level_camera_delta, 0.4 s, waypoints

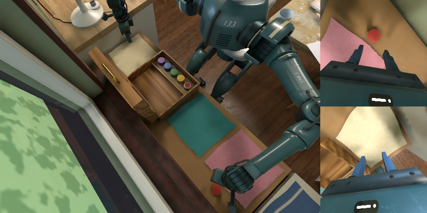R -243 673 673, 0 100 1, -18 -1 98, 47. L 180 765 -72, -6 99 -15, -92 1 39, 58. Base. Camera 829, -10 93 34, 99 10 0

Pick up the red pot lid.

R500500500 L494533471499500500500 B500500500
